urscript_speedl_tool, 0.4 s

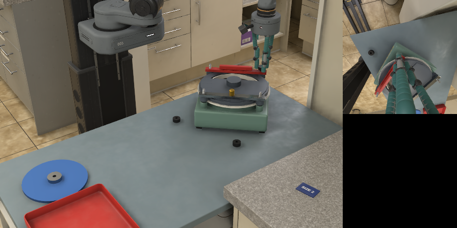R 304 844 1666, 0 100 0, 90 0 -44, 25. Base. Camera 993, -2 53 85, 100 3 0

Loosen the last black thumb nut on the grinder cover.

speedl(in_tool([0.000, 0.000, 0.000, 0.01, 0.01, -0.59]), a=5)
rq_move(174)
set_base([0.000, 0.000, 0.000])
